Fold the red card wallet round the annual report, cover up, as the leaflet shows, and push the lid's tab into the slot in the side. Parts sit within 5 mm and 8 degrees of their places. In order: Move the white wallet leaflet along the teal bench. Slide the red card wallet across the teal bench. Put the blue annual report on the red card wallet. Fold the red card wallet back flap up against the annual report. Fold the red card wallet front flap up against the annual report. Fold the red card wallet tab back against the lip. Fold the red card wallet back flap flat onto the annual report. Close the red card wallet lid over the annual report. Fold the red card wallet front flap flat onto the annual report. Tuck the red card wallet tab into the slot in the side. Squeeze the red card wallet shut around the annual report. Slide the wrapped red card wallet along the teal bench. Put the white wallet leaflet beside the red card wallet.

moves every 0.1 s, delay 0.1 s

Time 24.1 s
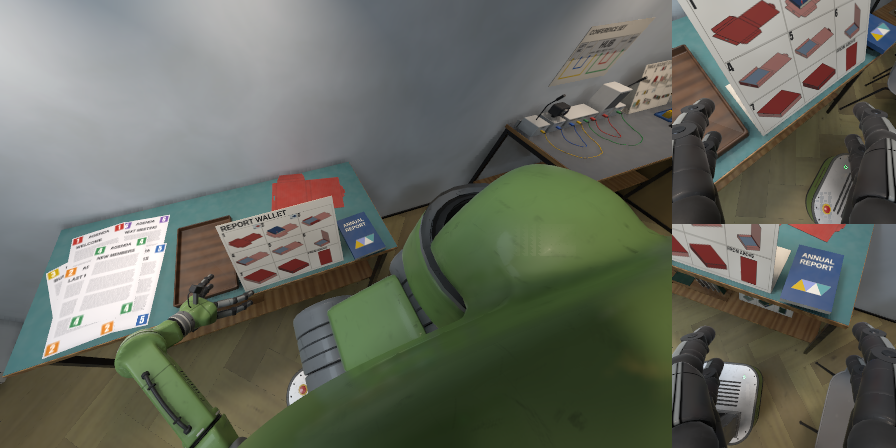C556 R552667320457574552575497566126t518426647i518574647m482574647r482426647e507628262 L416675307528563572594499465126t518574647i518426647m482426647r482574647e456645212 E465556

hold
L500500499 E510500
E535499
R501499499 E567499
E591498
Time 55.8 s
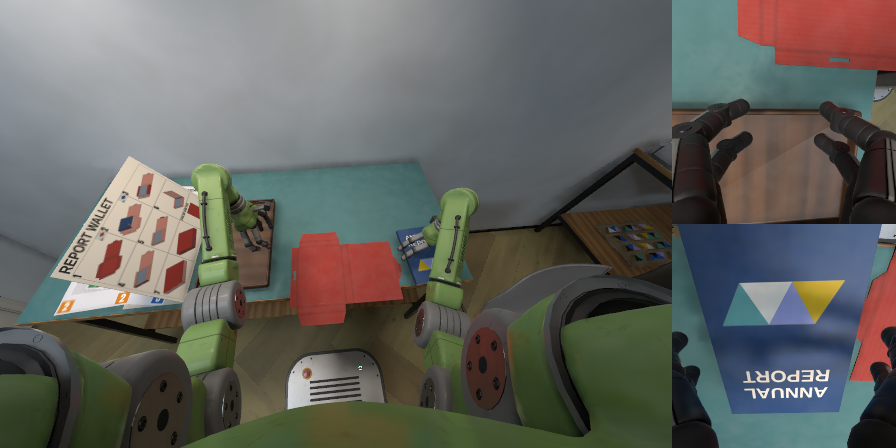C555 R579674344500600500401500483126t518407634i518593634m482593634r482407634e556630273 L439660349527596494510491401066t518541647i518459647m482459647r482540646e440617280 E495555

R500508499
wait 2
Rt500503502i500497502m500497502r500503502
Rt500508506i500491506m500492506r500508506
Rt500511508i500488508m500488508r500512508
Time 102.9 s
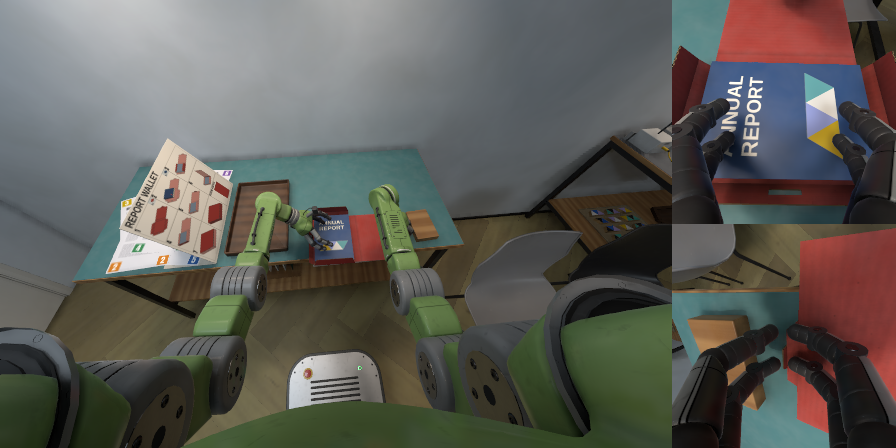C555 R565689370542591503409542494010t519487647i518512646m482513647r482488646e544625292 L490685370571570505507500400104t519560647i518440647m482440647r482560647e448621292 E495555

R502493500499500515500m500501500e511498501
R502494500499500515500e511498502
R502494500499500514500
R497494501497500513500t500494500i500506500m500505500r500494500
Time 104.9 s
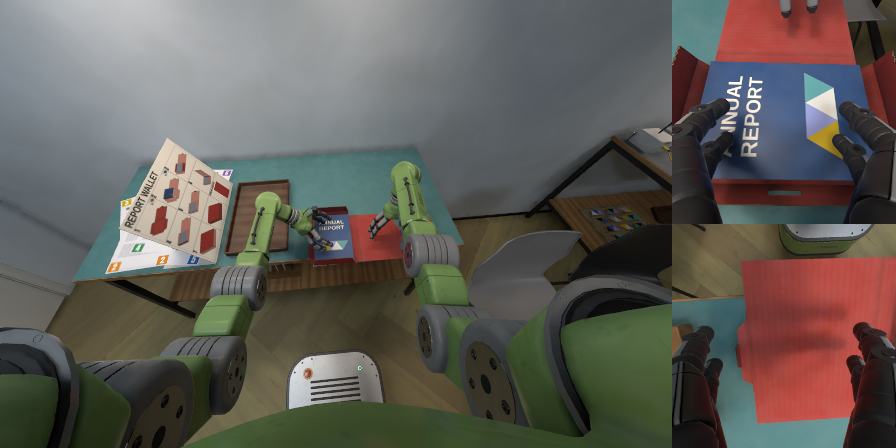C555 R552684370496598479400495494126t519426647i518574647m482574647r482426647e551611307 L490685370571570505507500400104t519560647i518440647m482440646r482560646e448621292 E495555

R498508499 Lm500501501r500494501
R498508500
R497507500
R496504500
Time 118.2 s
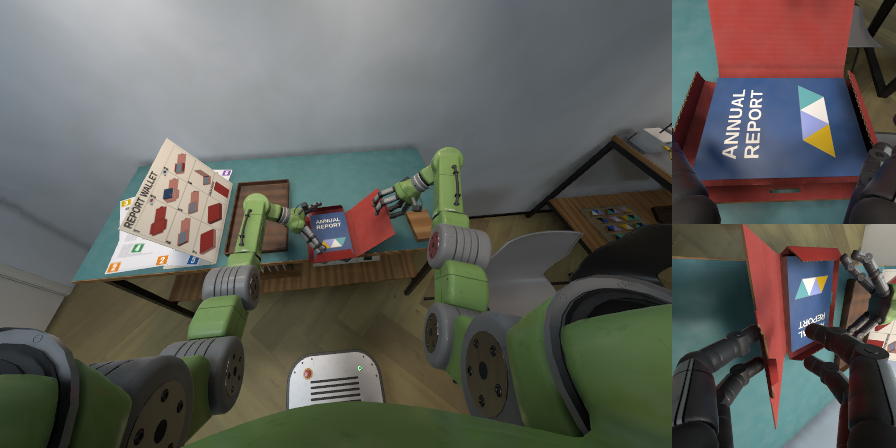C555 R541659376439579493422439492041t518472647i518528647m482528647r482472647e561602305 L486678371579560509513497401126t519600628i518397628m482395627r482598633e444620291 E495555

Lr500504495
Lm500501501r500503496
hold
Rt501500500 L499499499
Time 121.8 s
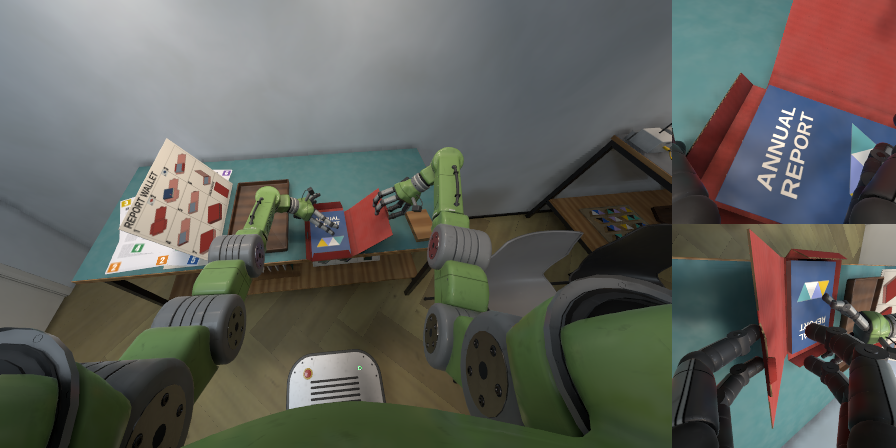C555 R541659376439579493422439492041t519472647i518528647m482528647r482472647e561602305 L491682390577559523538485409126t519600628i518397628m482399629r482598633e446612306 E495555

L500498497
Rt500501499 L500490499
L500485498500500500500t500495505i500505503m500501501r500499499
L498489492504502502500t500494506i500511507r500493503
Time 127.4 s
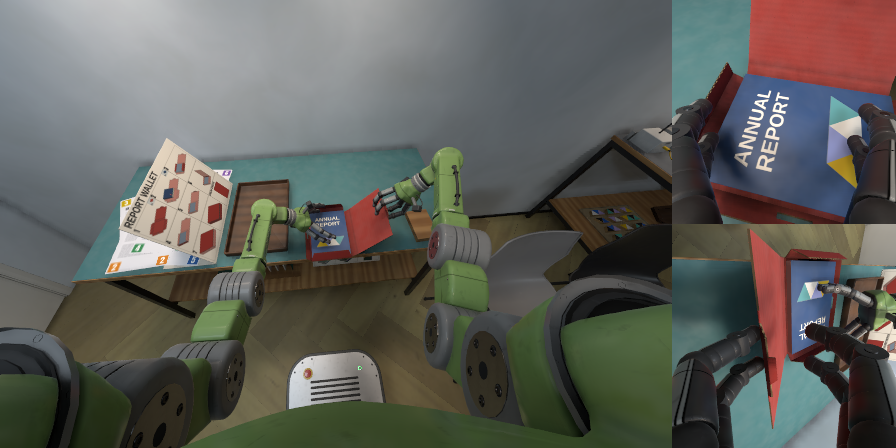C555 R541659376439579493422439492041t518472647i518528647m482528647r482472647e561602305 L488683380575560527531504405126t518576645i518427646m482427646r482573646e446623289 E495555

L500503498502500501500t500504498i500493497m500493497
L500504498502500501500
L500505499
L500507501t500499501i500501501m500501501r500499500
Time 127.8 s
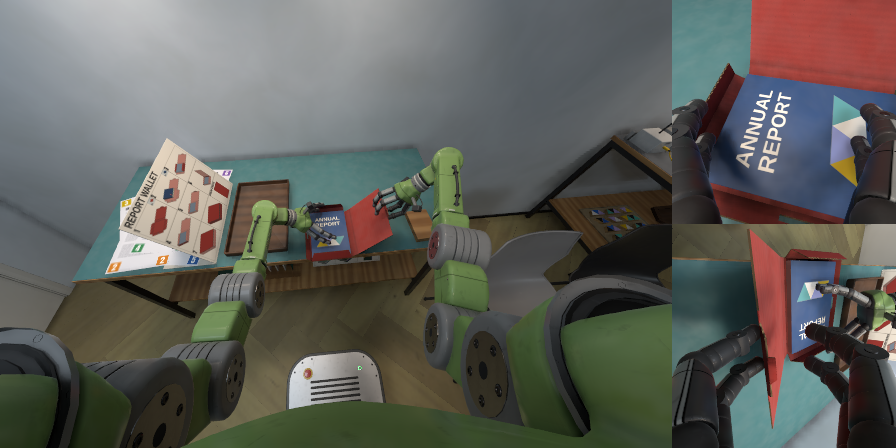C555 R541659376439579493422439492041t519472647i518528647m482528647r482472647e561602305 L489684381575560529531506405126t518579643i518421643m482421644r482579644e446624288 E495555

Rt500501500 L501508503500500500500t500504497i500496497m500496497r500505496
L501508503t500501500i500499500m500499500r500500499
L501507504501500501500t500506496i500494496m500494496r500504497
L501507503501500501500t500501500i500498499m500498499r500499500
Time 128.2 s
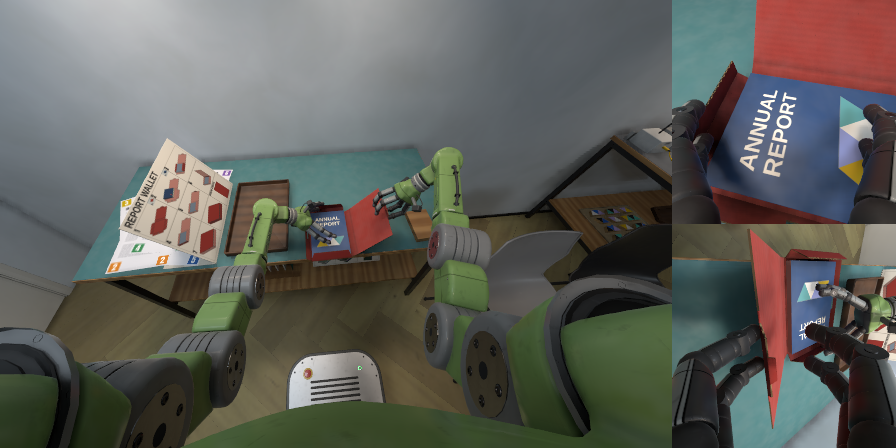C555 R541659376439579493422439492041t519472647i518528647m482528647r482472647e561602306 L489685383575560527532504405126t518582642i518418642m482419642r482587639e446622292 E495555

L501506503t500506495i500494495m500493495r500503497
L500506503502501501500t500503498i500497498m500495496r500499500
L500506503502501501500t500506496i500494496m500491494r500500499
Rt499501499 L500506503t500502499i500498499m500493495r500497502
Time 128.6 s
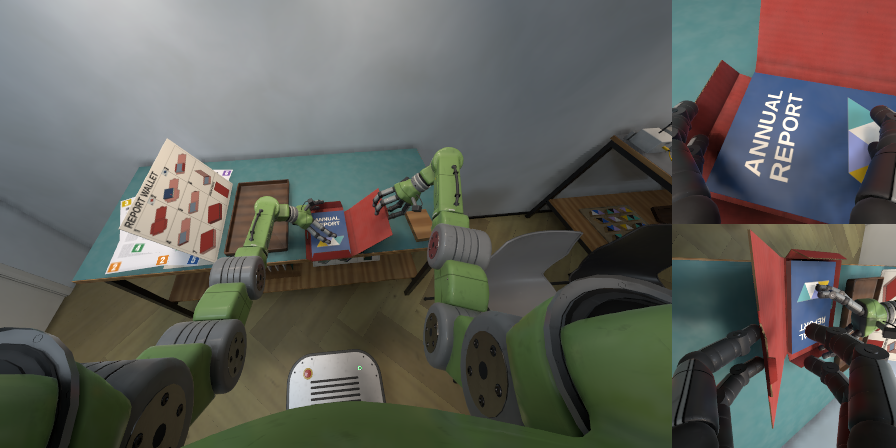C555 R541659376439579493422439492041t519472647i518528647m482528647r482472647e561602306 L489687385575560526531502405126t518587638i518414639m482415640r482593634e446620297 E495555

L500505502502500501500t500506495i500493495m500487490r500501499
Lt500510491i500488492m500481486r500507495
Lt500510491i500488492m500480485r500508494
Lm500482485r500508494
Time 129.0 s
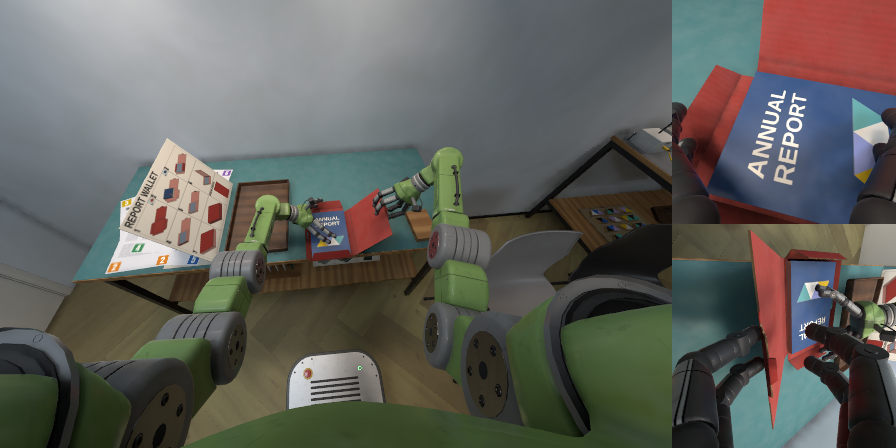C555 R541659376439579493422439492040t518472646i518528647m482528647r482472647e561602306 L489687386575561525531501405126t518596631i518404633m482404633r482597632e446618300 E495555

Lm500486487r500507494
Lr500506495
Rt501500501 L499502496502501500500m500499498r500506495
Lm500501500
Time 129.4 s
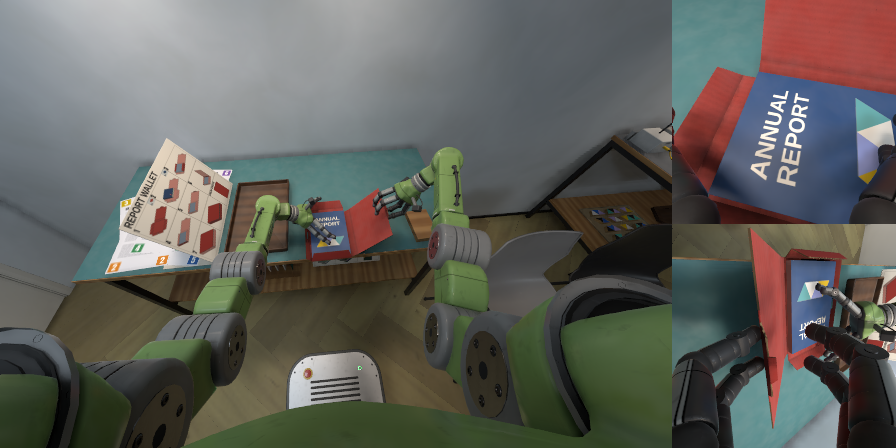C555 R541659376439579493422439492040t518472646i518528647m482528647r482472647e561602305 L489687386575561526531502405126t518600628i518400630m482391623r482601629e446618299 E495555

Lm500502500
Lm500503500
Lm500502499r500502498
L500502497m500501497
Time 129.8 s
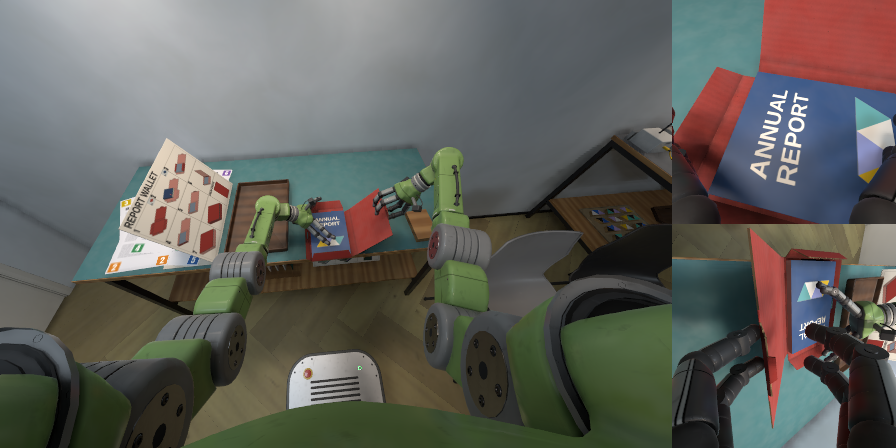C555 R541659376439579493422439492041t519472647i518528647m482528647r482472647e561602305 L489687386575560526531503405126t518600628i518400630m482395627r482604628e446618299 E495555

Lm500500495r500501499
Lm500498493r500500499
Lm500496491
Rt500501499 L500499495m500495489r500500499
L500494494500500500500t500501499i500498499m500494488
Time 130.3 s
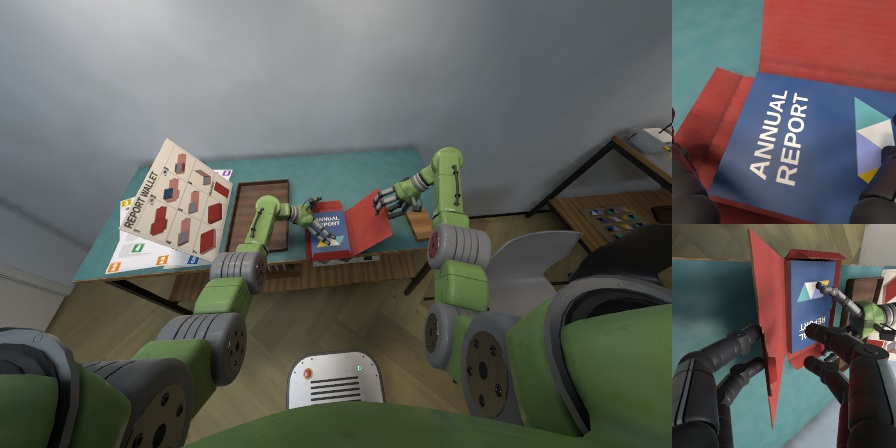C555 R541659376439579493422439492041t519472647i518528647m482528647r482472647e561602305 L489687386575560526531503405126t518600628i518400630m482396627r482603628e446618299 E495555

L501489495501500500500m500493487r500503497
L501484496502500500500m500497493r500504497
L501481497503500500500m500504503r500503498
L501480499504499501500t500498502i500502501m500508507r500499501
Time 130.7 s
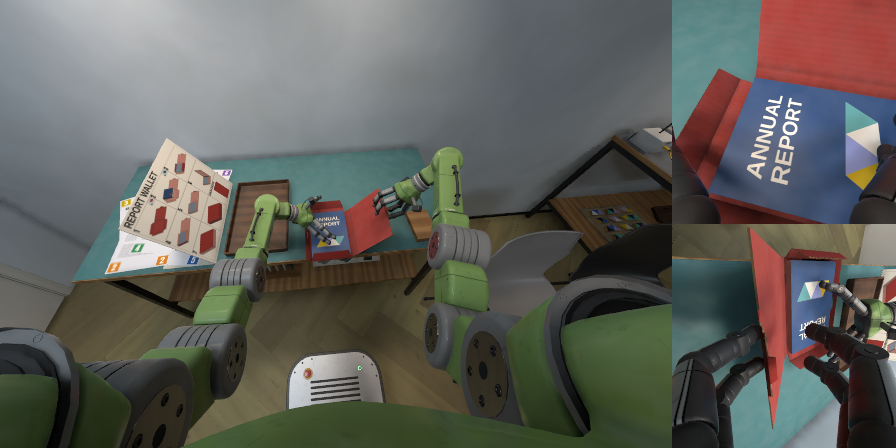C555 R541659376439579493422439492041t519472646i518528647m482528647r482472647e561602305 L490683384575561526531503405126t518600628i518397629m482390621r482600630e447620294 E495555

L501484508501496502500t500492507i500508505m500513510r500491506
L501490520498491504500t500487511i500513508m500515509r500487508
L501493529496488506500t500488510i500512508r500488508
L501495530495487506500t500489509i500511507m500507503r500490507
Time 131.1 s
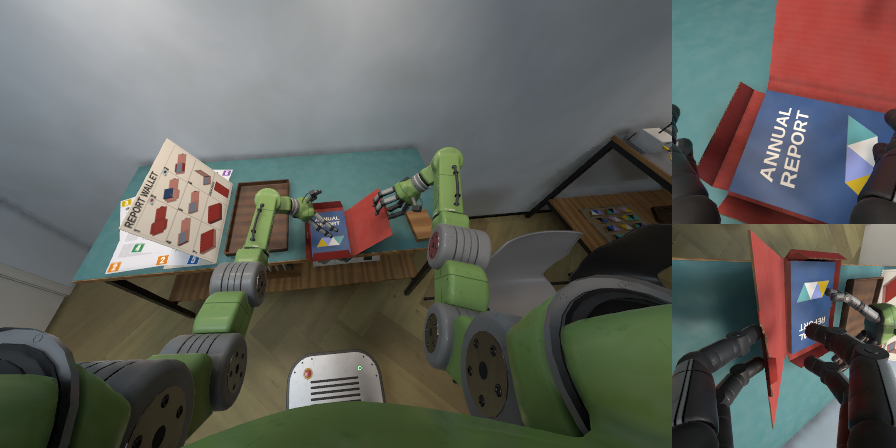C555 R541659376439579493422439492041t519472646i518528647m482528647r482472647e561602306 L490677389571563532537506407126t518593634i518405633m482405635r482594634e448619294 E495555

L501498525495488505500t500489507i500510506m500508505r500489507
Rt499501501 L500505517495492503500t500489507i500513508m500512508r500486509
L499512509495496500500t500496502i500511507m500512508r500493504
L498517503494498498500t500499500i500504503m500506504r500494503
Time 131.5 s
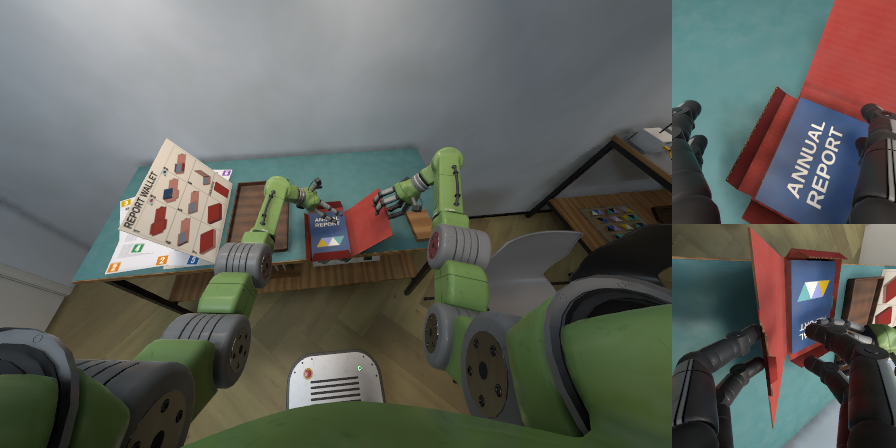C555 R541659376439579493422439492040t519472646i518528647m482528647r482472647e561602305 L490677400561570537551501414126t518578644i518418642m482416641r482581643e450612302 E495555

L498513499496499498500t500499500i500504502m500505503r500496502
hold
Lt500498501
Rt501500499 L499498498500500500500i500506502m500506502r500495502
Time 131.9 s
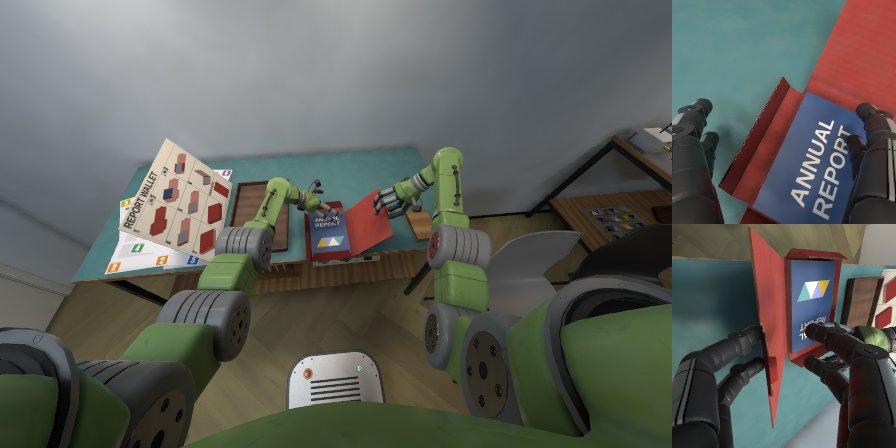C555 R541659376439579493422439492040t518473647i518528647m482528647r482472647e561602305 L490683401562571534552495415126t518576645i518424646m482424646r482575646e450608308 E495555

Lt500501500i500501500m500501500r500500499
Lt500499501r500501500
Lr500502499
Li500499500
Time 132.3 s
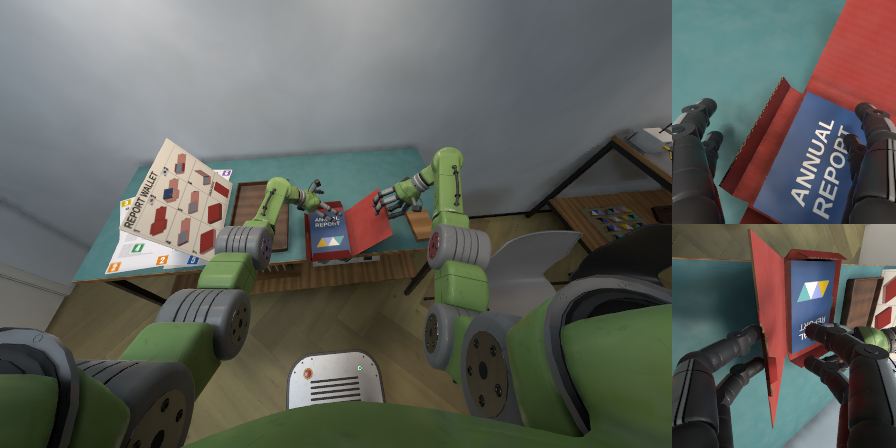C555 R541659376439579493422439492041t519472646i518528647m482528647r482472647e561602305 L490683401562571534552495415126t518575646i518427647m482427647r482573647e450608309 E495555

L500498497
L499497496
hold
hold
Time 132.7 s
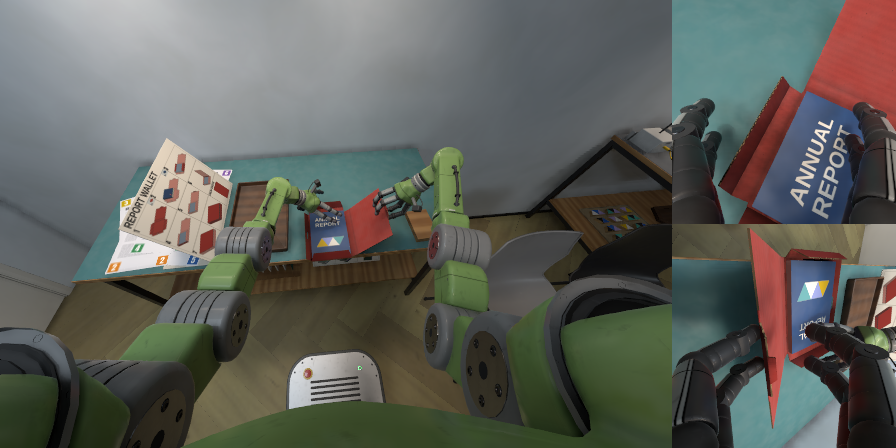C555 R541659376439579493422439492041t519472646i518528647m482528647r482472647e561602305 L490683401562571533552495415126t518574647i518426646m482426646r482574647e450608308 E495555

hold
Rt499501500 L501502490502500501500
L502506482503500502500
L501507484505500503500
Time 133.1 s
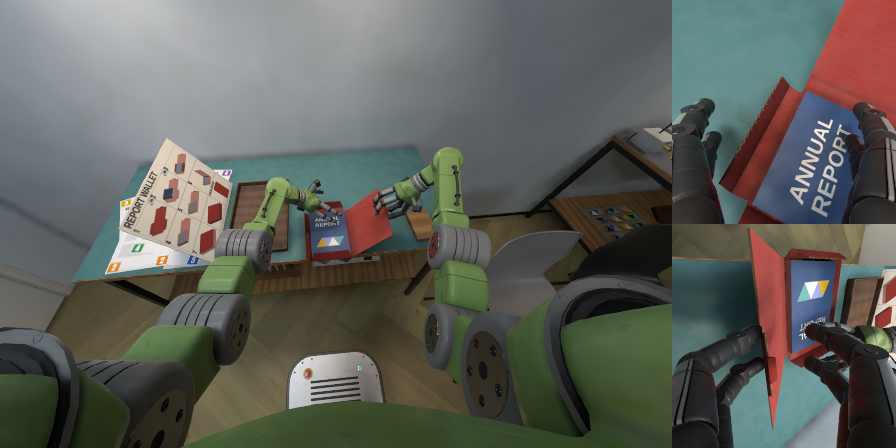C555 R541659376439579493422439492041t519472646i518528647m482528647r482472647e561602305 L490683400562571534552496415126t518574647i518426646m482426646r482574647e450610305 E495555

L501505492506499503500
L501504495505498502500
L501503493503497502500t500497499i500503500m500504500r500496500
Rt501500500 L502503492504497503500t500497501i500505502m500506502r500494502
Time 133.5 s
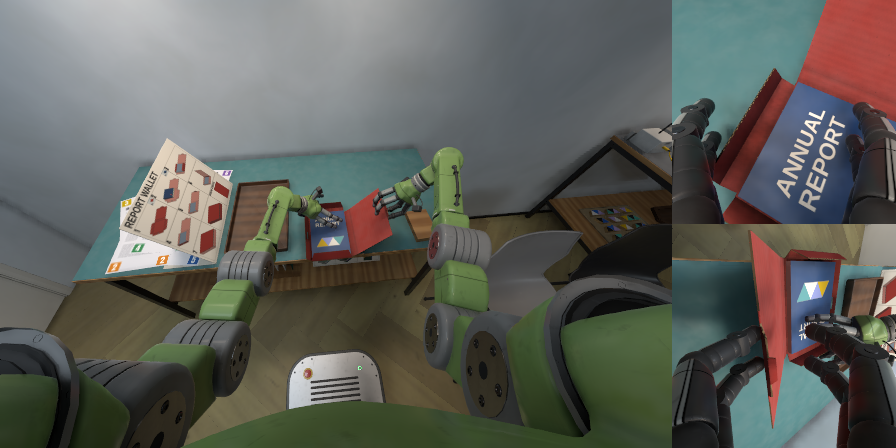C555 R541659376439579493422438492041t518472647i518528647m482528647r482472647e561602306 L491684397559571540553503415126t518574647i518426646m482426646r482575646e451616298 E495555

L502502491506496505500t500489503i500517505m500517505r500483505
L502502490507496505500t500479505i500532505m500532505r500467506
L503503490506495504500t500476503i500536503m500535503r500462504
Rt500501500 L503505493506495504500t500476501i500537499m500537499r500454502
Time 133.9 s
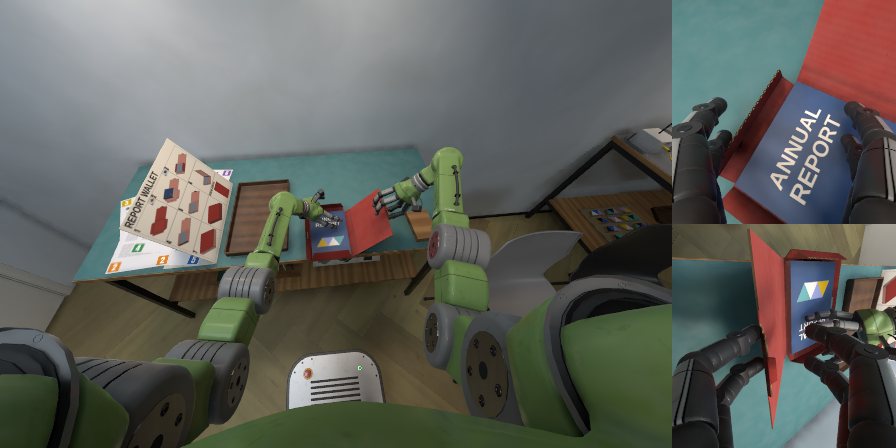C555 R541659376439579493422439492041t519472647i518528647m482528647r482472647e561602306 L491683394553570547557511419104t518562650i518442651m482442651r482567648e453621289 E495555

L501506494505494504500t500486500i500522498m500524498r500465500
L500507494504494503500t500521496i500474495m500476495r500517495
L500505493503494502500t500506496i500483496m500481495r500516495
L500505492501494502500t500504496i500481496m500475493r500526494
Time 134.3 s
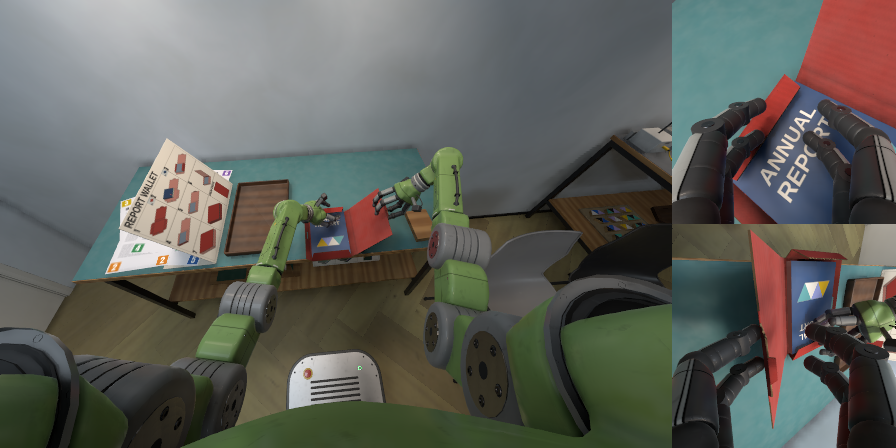C555 R541659376439579493422438492041t519472647i518528647m482528647r482472647e561602306 L491683392546569555563518425059t518545651i518470651m482468650r482530650e454624282 E495555

L501506491500493501500t500497497i500493497m500485493r500524494
L501506492499493499500i500493499r500524496
L500506492498493498500t500499499i500499499m500497498r500517497
L500507493497494498500t500497500i500501500m500503500r500512499
